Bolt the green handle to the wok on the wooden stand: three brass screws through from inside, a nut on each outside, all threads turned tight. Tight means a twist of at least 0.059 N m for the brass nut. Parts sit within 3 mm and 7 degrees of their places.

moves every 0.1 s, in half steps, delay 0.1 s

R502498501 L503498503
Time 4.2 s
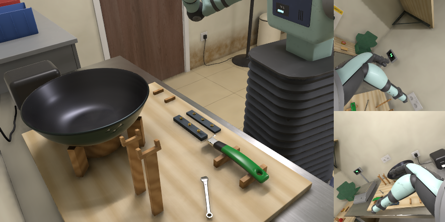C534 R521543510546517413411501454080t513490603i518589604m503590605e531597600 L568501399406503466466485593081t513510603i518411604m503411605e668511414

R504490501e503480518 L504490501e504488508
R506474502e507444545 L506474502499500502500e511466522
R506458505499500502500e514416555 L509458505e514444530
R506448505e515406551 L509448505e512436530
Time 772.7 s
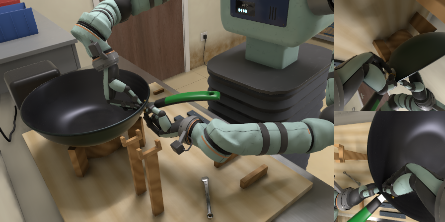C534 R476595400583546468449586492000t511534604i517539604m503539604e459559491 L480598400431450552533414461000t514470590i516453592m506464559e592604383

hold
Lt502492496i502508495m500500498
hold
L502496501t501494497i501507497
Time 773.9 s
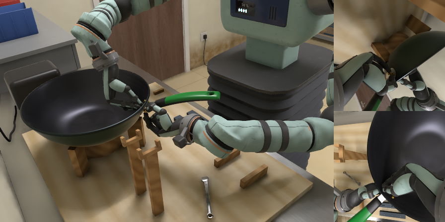C534 R476595400583546468449586492000t511534604i518539605m503539604e459559491 L480598400430449550530415456004t514473590i515450592m506464557e591604384

L503494500571528463500m500500504
L503494500565528464500t501500500
L503496500540518478500m499500503
hold
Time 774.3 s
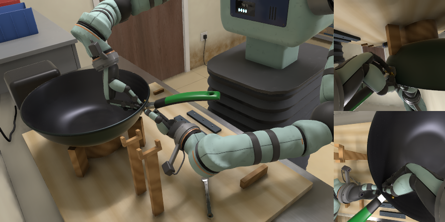C534 R476595400583546468449586492000t511534604i518539605m503539604e459559491 L480597399424446537496448415006t514474590i515447592m506464560e585601382

L504496501
hold
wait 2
L503498502t500496500i500505500
L504500505
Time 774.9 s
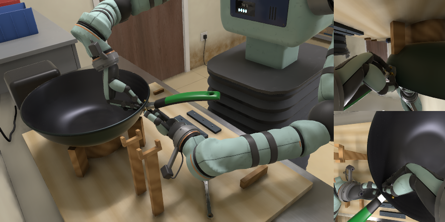C534 R476595400583546468449586492000t511534604i518539605m503539604e459559491 L480597399424446536492453412006t515474590i515447592m505464562e584600382

Lt500496500i501505500
Lt500497500i501505500
Lt500502500i501505500
L502498501496498502500i500503500
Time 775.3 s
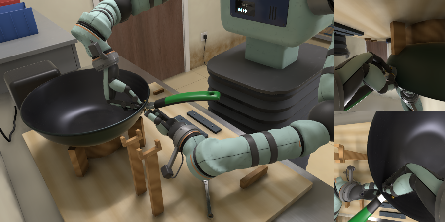C534 R476595400583546468449586492000t511534604i518539605m503539604e459559491 L481597400424446536492453412000t515471591i516453592m505464562e584601382

L502498501471488518500t500498498i500503498
L503498500444476533500t500496498i500503497m500500498
L501498498431472538500t500495498i500504497
L501498498428472535500t500495499i501504498m500500497
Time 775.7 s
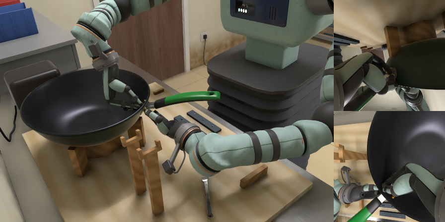C534 R476595400583546468449586492000t511534604i518539605m503539604e459559491 L480598400427445541508435425000t515472590i516454592m505464562e587602382

L501498498426472534500t500494498i501505498m500500497e525516514
L503496500430476532500i501506497
L502496501458486518500t501493497m500500498
L502496501488494506500
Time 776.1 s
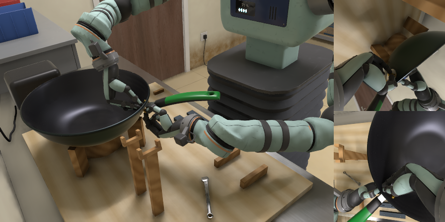C534 R476595400583546468449586492000t511534604i518539605m503539604e459559491 L480598400431453555539412474000t515471591i516454592m505464558e593605384

R507500498 L502496501499498502500t501492496i502508495m500500498
Lm500500498
Lt500494498i501506497m500500497
L502496501t500496499i499504498m500500499
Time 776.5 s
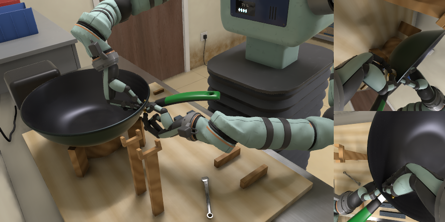C534 R476595400583546468449586492000t511534604i518539605m503539604e459559491 L480598400431454556542412480000t514471590i518455592m505464556e594606385

Lt501499500i499501500m500500501
L503494502t501501500i500499500
Lt501502500i500498500
L502496501509504494500t501503500i500497500
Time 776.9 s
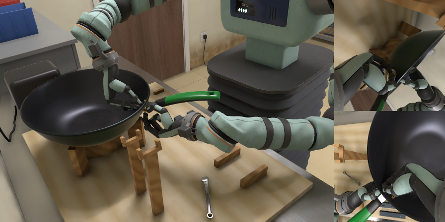C534 R476595400583546468449586492000t511534604i517539605m503538604e459559491 L481598400431454556542412480000t515471591i517454592m505464556e594605385

L502496501538514484500t500504500i500497500
L504496501563522473500i500496500
L504496501573526467500t500501500i499495500m500500502
L503496500574528463500t500499500i499497500m500500504
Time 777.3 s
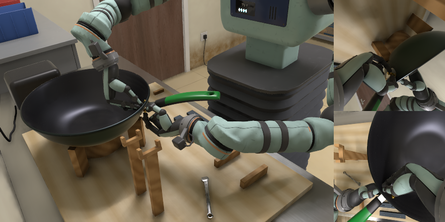C534 R476595400583546468449586492000t511534604i518540605m503539604e459559491 L480598400430448549529416453005t515475591i517450592m505464556e591604383

L503496500572530462500i499498500m500500504
L503496500560526468500i499500500m500500504
L503494500533514483500
hold
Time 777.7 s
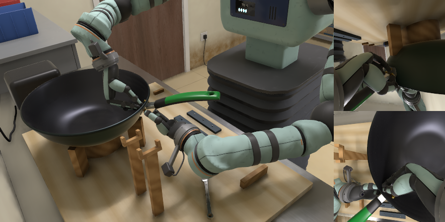C534 R476595400583546468449586492000t511534604i517540605m503539604e459559491 L480597400424446536495449414006t515474591i516447592m505464561e585600382

hold
L504498501i500501500
L504500501500500500500t500496500i500505500
hold
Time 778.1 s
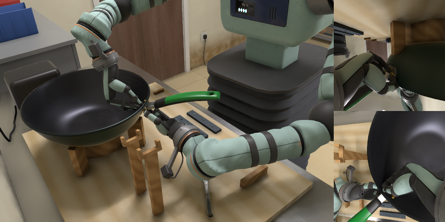C534 R476595400583546468449586492000t511534604i517540605m503539604e459559491 L480597400424446535493453412005t515473591i515448592m505464562e584600382

Li500505500
Lt500499500i501505500
L502498501495498504500t500502500i501505500
L502498501469488517500t500501499i500501499
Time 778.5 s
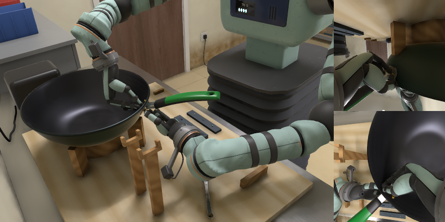C534 R476595400583546468449586492000t511534604i517540605m503539604e459559491 L481598400424446535493453412000t515471591i516453592m505464562e584600382

L502498501443476532500t500496497i500503497m500500499
L503498500431472538500t500495498i500502498m500500498e527518511
L501498498428472538500i501504498
L501498498426472534500t500495498m500500497
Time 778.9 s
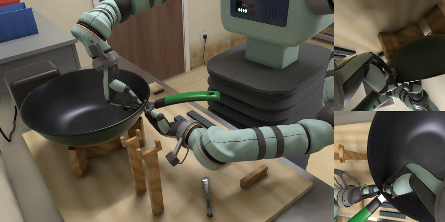C534 R476595400583546468449586492000t511534604i517540605m503539604e459559491 L480598400429446546521422441000t515471590i516454591m505464561e589603383

L501496498431474531500t500494498i501505497
L502496501457484520500i501505497m500500497
Lt500493498i501506497
Lt500493497i501507496m500500498
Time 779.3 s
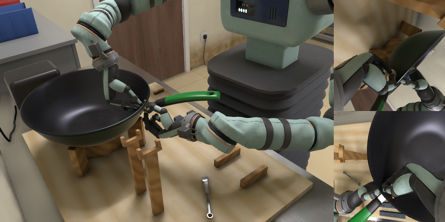C534 R476595400583546468449586492000t511534604i517540605m503539604e459559491 L480598400431454556542412480000t515471590i516455591m505464558e594605384

hold
Li501506497m500500499
L502494501t501498499i501502499
Lt501501500i501499500m500500501
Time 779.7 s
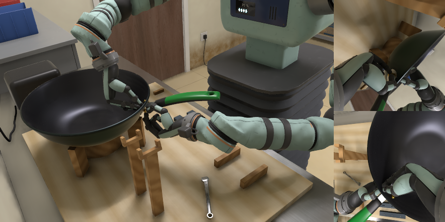C534 R476595400583546468449586492000t511534604i517540605m503539604e459559491 L481598400431454556542412480000t515471590i516455592m505464556e594605384

Lt500502500i500498500
L502496501504502498500t500503500
L502496501531512486500t500503500i499497500
L504496501561522473500t500503500i499496500
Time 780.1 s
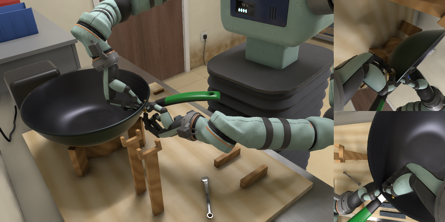C534 R476595400583546468449586492000t511534604i517540605m503539604e459559491 L480598400431453555540412475002t515473590i516453592m505464557e594605384

L503496500573526467500t500501500i499495500m500500502
L503496500572526465500m500500503
L504496501572528462500m500500504
L504494501565528464500m500500502
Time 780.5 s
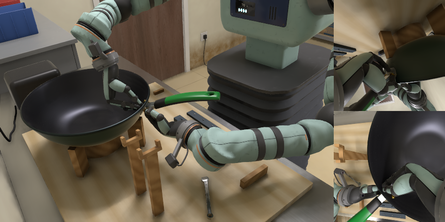C534 R476595400583546468449586492000t511534604i517540605m503539604e459559491 L480598400426445539504438422006t515474590i515448592m505464560e587601381

L503494500539518479500m500500502
L503496500512506494500
hold
L503496500500500500500m500499501
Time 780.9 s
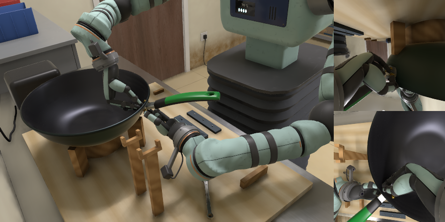C534 R476595400583546468449586492000t511534604i517540605m503539604e459559491 L480597399424446536492453412006t515474590i515447592m505464562e584600381

hold
Lt500498500i500503500
L503498502t500496500i501505500
L503500502t500496500
Lt500497500i501505500
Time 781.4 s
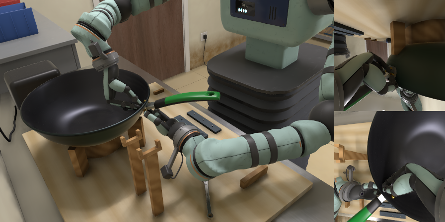C534 R476595400583546468449586492000t511534604i518540605m503539604e459559491 L480598400424446536492453412003t515472590i515450592m505463562e584600381

Lt500502500i500505500
Li500505500
L503496502495498504500t500500499i500501499
Ri500499499 L502496501471486518500t500496499i500502498m500500498
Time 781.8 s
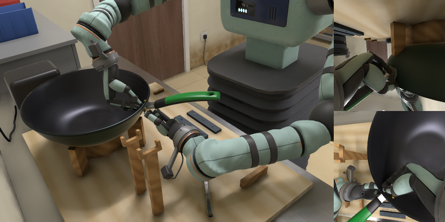C534 R476595400583546468449586492000t511534604i518540605m503539604e459559491 L480598400424446536492453412001t515472590i516455592m505463562e584600381

Ri500497499 L501498498443476532500m500500497e521514509
L503500500431472538500t500495499i501504499
L502498501429472537500i501504498m500500497
L501498498426472534500t501494498i501505498
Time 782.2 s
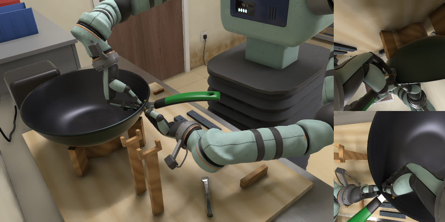C534 R476595400583546468449586492000t512534604i518539605m503539604e459559491 L480598400429446546521422441000t515472591i516455591m505463560e591603383

L501496498431476531500t501493497m500500497
Rm500499500 L500496500458486518500
L500496500485494506500i501505497m500500498
Lt501492496i501506497
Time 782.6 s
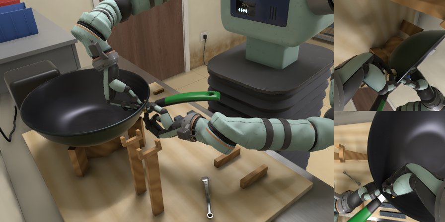C534 R476595400582546468449586492000t511534604i518539605m503539605e459559491 L481598400431455556542412480000t515471591i516455591m505463557e594605384

Rt501504499i499500500m500502500
Rt502507498i499497499m501500500 Lt501494497i501505497m500500499
Rt502505499i499500500m500502500 Lt500498499i500502499m500500499
Rt502506498i500499499m500501500 L502494501t500501500i500499500m500500501
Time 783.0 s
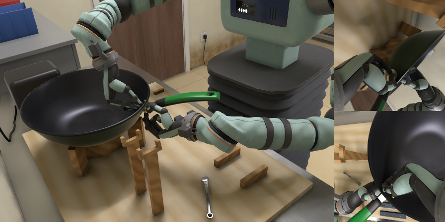C534 R476594400583546468449586492000t511534604i518539605m503539604e459559491 L481598400431455556542411481000t515471591i516455591m505463556e594605384

Lt500502500m500500501
Rt502507498 L502496501507502498500t500503500i500498500
Ri499497499m500499500 L502496501533512487500t500503500i500497500
L503496502561522473500t500504500i500496500
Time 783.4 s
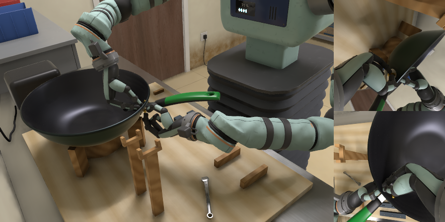C534 R476595400583546468449586492000t511535604i518540604m503540604e459559491 L481598400431454556541412478002t515472591i516454591m505463556e594605383

L503496502571526466500t500501500
L502496501572528465500i499496500m500500503
L503496500571528463500t500499500m500500504
L503494500565528464500m500500505
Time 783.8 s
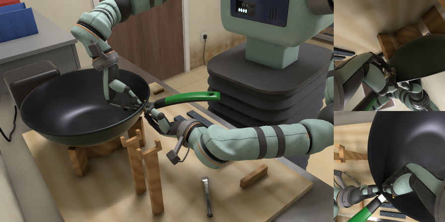C534 R476595400583546468449586492000t511535604i517540605m503539604e459559491 L480598400427445541509433426006t514474591i516449591m505463558e587601381

L504494501540518478500
hold
Lm500500501
hold
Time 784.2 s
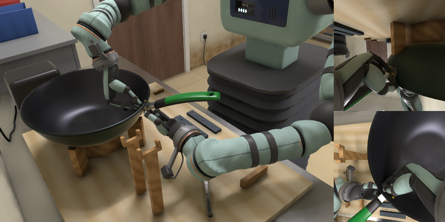C534 R476595400583546468449586492000t511534604i517540605m503539604e459559491 L480597399423446536492453412007t514474591i515448591m505463561e584600381

L502498501t500497500i500502500
L502498501502500501500t500495500i500505500
L503498502
L503498502500500500500i500505500
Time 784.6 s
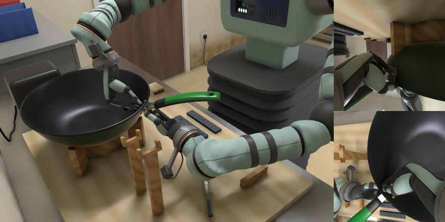C534 R476595400583546468449586492000t511535604i517540605m503539604e459559491 L480598400424446535492453412002t514471591i515450592m505463562e584600381

Lt500502500i500505500
Li500505500
L502498501495498504500t500500499i500500499
L500498500469486517500t501495498i501503498m500500499
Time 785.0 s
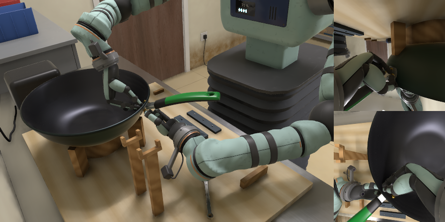C534 R476595400583546468449586492000t511535604i517540605m503539604e459559491 L480598400424446536493452413001t514472591i516455592m505463562e584600381

L500498500443476532500t501495498m500500498e522514507
L503498500431472538500m500500497
L502498501429472537500t500495498i500504498
L500498500426474534500t500494497i501505497m500500497
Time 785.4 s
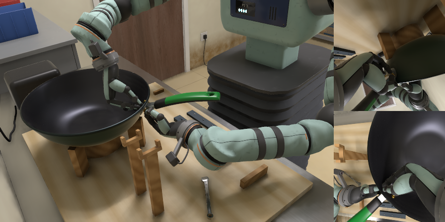C534 R476595400583546468449586492000t511535604i517540605m503539604e459559491 L480598400430447548525419447000t515472590i516454592m505463559e591603382

L501498498431476531500i501506497
L502496501458484518500t500493497m500500497
L502496501485494506500t500492497i501507496
Lm500500498
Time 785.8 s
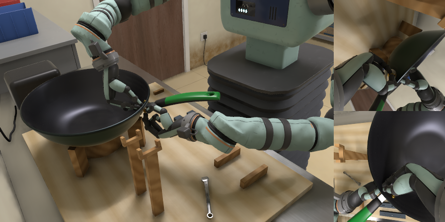C534 R476595400583546468449586492000t511535604i517540605m503539604e459559491 L480598400431455556542411480000t515471590i516454592m505463557e594604383

Lm500500498
Lt500495498i501505497
Lt500498499i500502499m500500501
L503496502t500501500i500499500
Lt500502500
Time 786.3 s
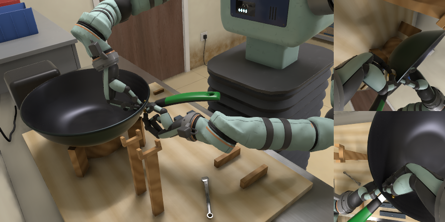C534 R476595400583546468449586492000t511535604i517540605m503539604e459559491 L480598400431455556542411480000t515471590i516454592m506463555e594604383

L502496501507502498500t500503500i500498500
L502496501533512487500t500503500i500497500
L503496502559522475500t500503500i500496500e474490498
L504496501571526466500t500501500i499495500m500500503
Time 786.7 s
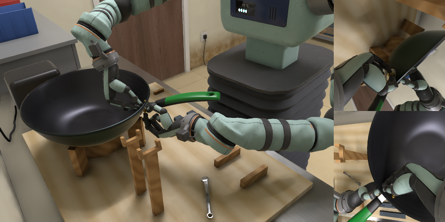C534 R476595400582546468449586492000t511535604i517540605m503539604e459559491 L480598400431450552534414463004t515474590i516452592m506463556e592603382

L503496500572526465500m500500504
L503496500571528463500t500499500m500500505
L503494500565528464500
L503494500540518478500
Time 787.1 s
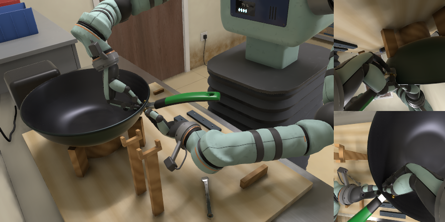C534 R476595400583546468449586492000t511535604i517540605m503539604e459559491 L480598400425445538500443418007t515474590i515447592m506463560e585600381

Lm500500501
hold
hold
L503496500500500500500
hold
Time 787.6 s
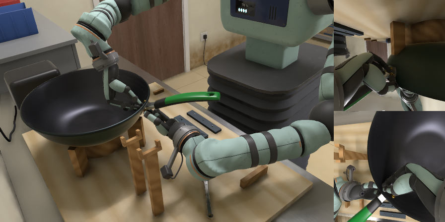C534 R476595400583546468449586492000t511535604i517540605m503539604e459559491 L480597399424446536492453412006t515474590i515447592m506463562e584600381

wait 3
L503498502t500496500i501505500
hold
L503498502i501505500
Lt499500500i501505499
Lt499502500i500505500
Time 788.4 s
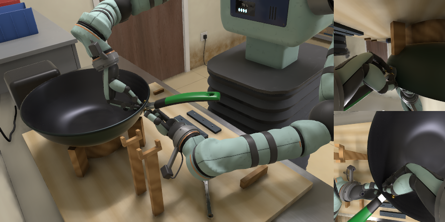C534 R476595400583546468449586492000t511535604i517540605m503539604e459559491 L480598400424446536492453412001t515471590i516452592m506463562e584600381

L503498500495498504500t500502500i500505500
L503498500471486518500t500497499i500502499
L500498500443476532500t501495498i501503497m500500498
L501498498432472536500t501493498i501505497m500500497
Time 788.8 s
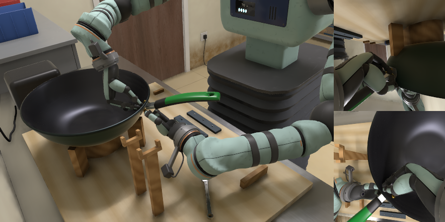C534 R476595400583546468449586492000t511535604i517540605m503539604e459559491 L480598400425445538499444417001t514472590i516455592m506463562e586600381

L503498500429472537500t501495498e527516511
L500498500426474534500t500494498m500500497
L500496500431476531500i501506497
L502496501457484520500t500493497m500500497
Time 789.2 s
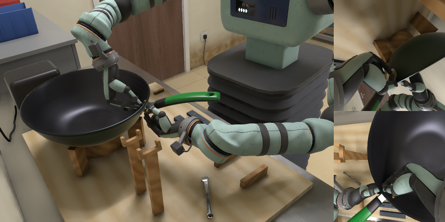C534 R476595400583546468449586492000t511535604i517540605m503539604e459558491 L480598400431452554536412467000t515472591i516455592m506463558e594604383

Lt500492496i501506496
Lt501491496i501507496m500500498
Lm500499498
Lt501493497i501506497m500500499
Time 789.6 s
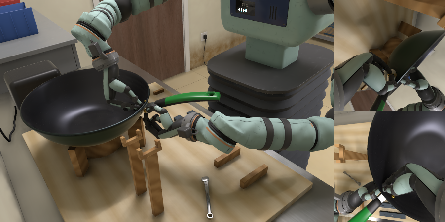C534 R476595400583546468449586492000t511535604i517540605m503539604e459558491 L480599400431454556542412480000t514471591i516455592m506463556e594604383

L502494501t500498499i500502499
Lt500501500i500499500m500501501
Lt500502500
L503494502504502498500t500503500i500498500m500500501
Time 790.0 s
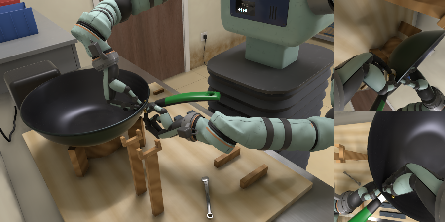C534 R476595400583546468449586492000t511535604i517540605m503539604e459558491 L480598400431454556542412480000t514471591i516455591m506463555e594604383

L503496502531512486500t500503500i500497500
L503496502561522473500t500504500i499496500
L502496501573526467500t500502500i499496500
L503496500572526465500t501500500i499496500m500500503
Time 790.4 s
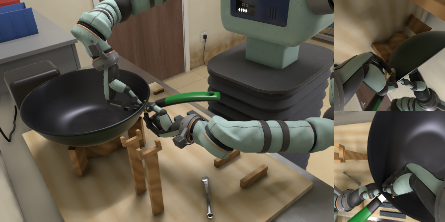C534 R476595400582546468449586492000t511535604i517540605m503539604e459558491 L481598400430449551530415456005t514475591i516452591m506463556e592603382

L503496500572528462500t500499500m500500504
L503494500565528464500t500498500m500500505
L503494500539518479500
L503496500512506494500
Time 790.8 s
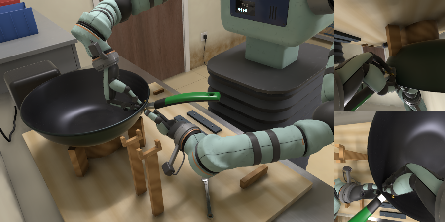C534 R476595400583546468449586492000t511535604i517540605m503539604e459559491 L480598399424446537496448415007t515475591i515448591m506463560e585599380

Lm499500501
hold
L503498502500500500500t500498500i500502500m500500501
Lt500495500i500505501m500500501
L503498502
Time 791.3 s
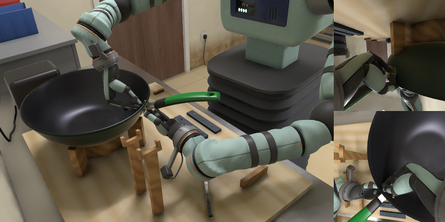C534 R476595400583546468449586492000t511535604i517540605m503539604e459559491 L480597399424446536492453412005t515473591i515448591m505464562e584599380

L503498502i501505500
Lt500502499i501506499
Lt500501499i500502499
L502498501495498504500t501497498i501503498m500500499
